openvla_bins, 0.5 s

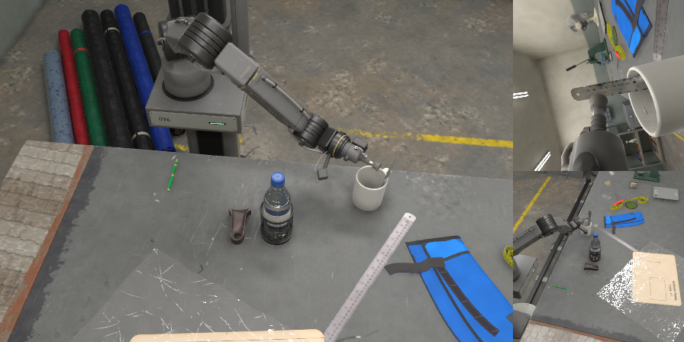R 298 -8 1261, 81 48 -33, -4 61 79, 40. Base. Camera 1104, -2 -65 -76

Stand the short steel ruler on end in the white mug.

104 94 113 128 128 128 255 128 128 128
